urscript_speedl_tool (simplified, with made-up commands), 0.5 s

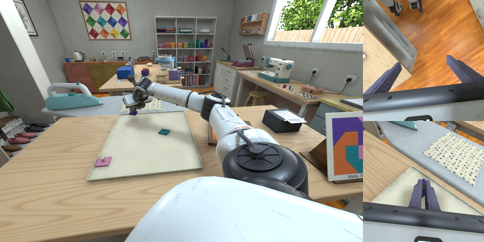R -271 346 730, -47 66 59, 78 0 62, 9. L -460 55 -101, 0 100 0, -37 0 -93, 128. Base. Head -68 30. Camera 417, 0 50 87, 100 0 0

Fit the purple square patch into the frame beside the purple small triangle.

right: speedl(in_tool([-0.132, 0.179, -0.165, -0.59, -0.01, 0.54]), a=5)
right: rq_move(242)
left: speedl(in_tool([0.000, 0.000, 0.000, 0.00, 0.00, 0.00]), a=5)
left: rq_move(0)
set_base([0.000, 0.000, 0.000])
set_head([0.00, 0.00])
